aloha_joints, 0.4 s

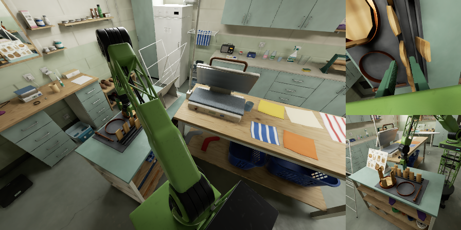R joints 7 52 103 0 25 60, 866 -98 152, 0 0 -100, -92 -39 0, 31. Torso joints 887. Base. Camera 2 141 952, 54 -47 -69, -66 -75 0
[0.121, 0.914, 1.793, -0.003, 0.431, 1.054, 0.30, 0.887, 0.000, 0.000, 0.000]

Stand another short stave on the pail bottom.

[0.121, 0.932, 1.789, -0.003, 0.417, 1.050, 0.30, 0.887, 0.000, 0.000, 0.000]
